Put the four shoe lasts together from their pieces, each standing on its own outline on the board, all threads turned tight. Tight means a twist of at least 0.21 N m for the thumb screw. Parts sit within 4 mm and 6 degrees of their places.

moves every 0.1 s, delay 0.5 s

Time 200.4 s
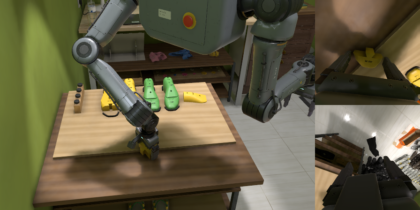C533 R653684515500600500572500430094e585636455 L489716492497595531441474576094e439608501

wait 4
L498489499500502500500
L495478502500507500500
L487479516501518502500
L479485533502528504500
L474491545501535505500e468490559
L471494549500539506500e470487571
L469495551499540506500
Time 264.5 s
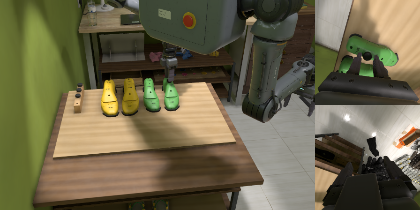C533 R653684515500600500572500430094e585636455 L519694608500600500554500416035e456584607

L500500500500445501500e500503499
L500500500500444500500
L500500500500444500500
L500500500500448500500
L500500500500468500500
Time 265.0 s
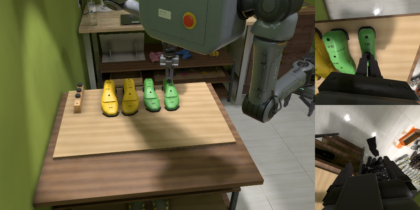C533 R653684515500600500572500430094e585636455 L519694608500600500600500495010e455586605

L500500500500489500500
hold
hold
L500504500
L500507500500504500500
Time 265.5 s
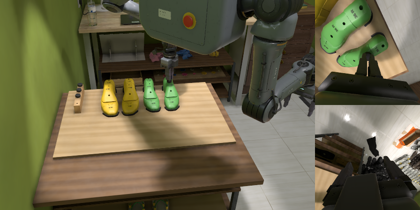C533 R653684515500600500572500430094e585637455 L519694608500600500559500581010e454588604

L500505499500522500500
L500504499500541500500
L500505499500550500500
L500504499500552500500
L500504499500552500500
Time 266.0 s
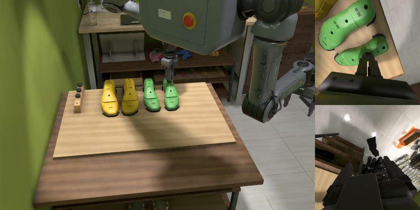C533 R653684515500600500572500430094e585636455 L519695608500600500557500582010e454589604

L500504499500552500500
L500504499500552500500
L500505499500552500500e504495505
L499506499500552500500
L499508499500552500500
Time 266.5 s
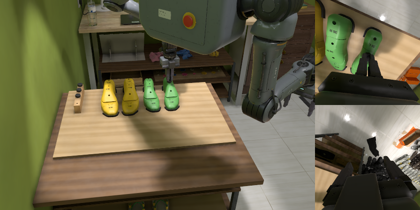C533 R653684515500600500572500430094e585636455 L519695608500600500598500518010e455587605

L499509500500552500500
L499511500500552500500
L499513500500552500500
L499515500500550500500
L499515500500544500500
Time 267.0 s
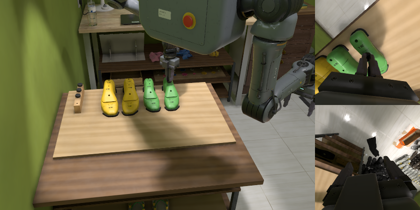C533 R652684515500600500572500430094e585637455 L519696608500600500570500428010e457585607

L499515500500538500500
L499515500500536500500
L499515500500536500500
L500515499500536500500
L500515498500533500500
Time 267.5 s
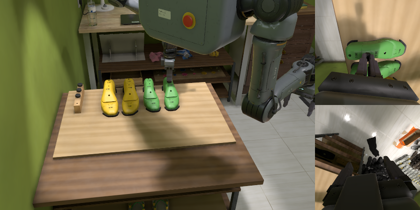C533 R652684515500600500572500430094e585636455 L519696608500600500482500402010e458583608

L499515497500521500500
L498515497500508500500
hold
hold
L498506497500501500533
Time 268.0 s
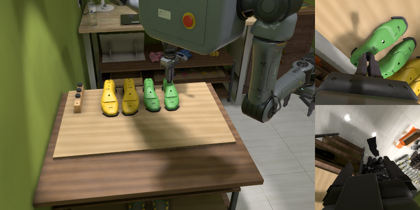C533 R652684515500600500572500430094e585637455 L519696609500600500425500433012e459582609

L497498497
L492489496500497500500
L485482498501491500500
L471488496501480500500
L456498491500469500500
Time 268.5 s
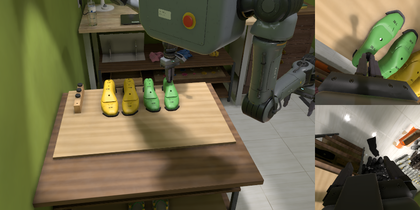C533 R653684515500600500572500430094e585637455 L519696609500600500418499443011e459582610

L445503487500463499500
L440504487500460499500
L439504488500458500500
L440504488500458500500
L439504487500459500500
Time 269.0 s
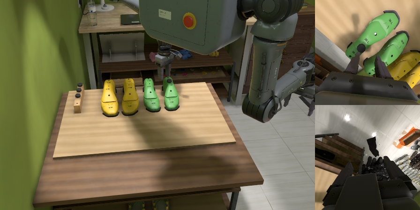C533 R653684515500600500572500430094e585637455 L509690607499600500433500426044e452576608

L439504488500459500500
L440504488500458500500
L440505488500458500500
L439505488500458500500
L439504488500458500500
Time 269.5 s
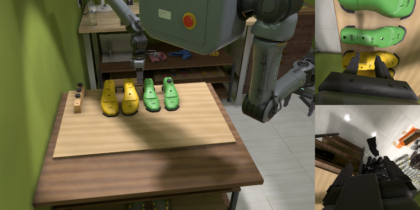C533 R653684515500600500572500430094e585637455 L476692600500600500505500400044e435561600

L439504488500459500500e495498495
L439504488500459500500
L440504488501458500500
L441504487500459501500
L448503489500463500500
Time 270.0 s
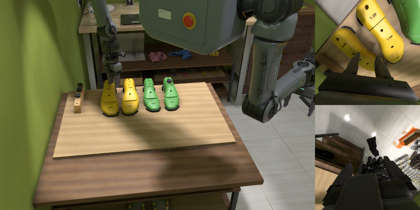C533 R653684515500600500572500430094e585637455 L442695594500600499576500434044e430551595

L456503491500469500500
L471505494500480501500
L486507497500490501500
L496505499501496500500
hold
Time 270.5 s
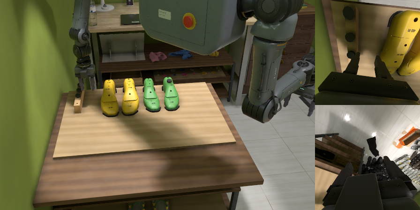C533 R653684515500600500572500430094e585637455 L406697587500600500599500513044e429555594

hold
hold
hold
hold
hold
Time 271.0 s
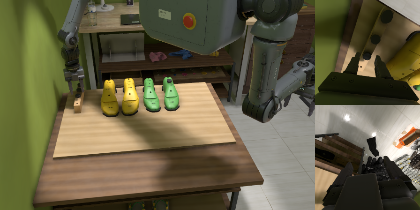C533 R653684515500600500572500430094e585637455 L398699585500600500594500533044e429561594

hold
hold
L500507499500499500500
L500514499
L501516498
L500513499
L499507500
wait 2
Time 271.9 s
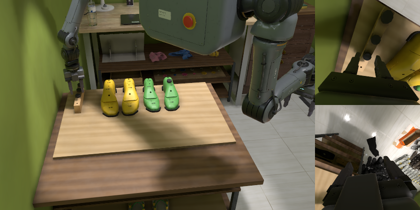C533 R653684515500600500572500430094e585637455 L398700585500600500594500533044e430562594

hold
L501500500500500500460
L500500500500500500460
L500500501500500500460
L500500500
L500500500500500500461
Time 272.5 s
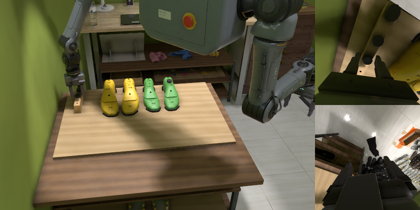C533 R653684515500600500572500430094e585637455 L398705585500600500594500534044e431568594

hold
hold
hold
hold
hold
